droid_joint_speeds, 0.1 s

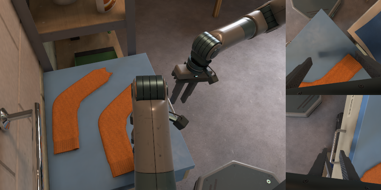R joints 21 33 -54 116 -149 87 -68, 468 -133 839, 20 15 -97, 78 58 25, 36. L joints 45 31 -65 111 54 -101 68, 504 131 923, 0 0 -100, 0 100 0, 128. Torso joints 884. Base. Camera 405 458 1604, 20 -58 -79, -94 -33 0

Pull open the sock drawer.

[-0.05, -0.13, -0.08, -0.48, -0.12, -0.37, -0.13, 0.72, 0.00, 0.00, 0.00, 0.00, 0.00, 0.00, 0.00, 0.00, 0.000, 0.000, 0.000, 0.00]
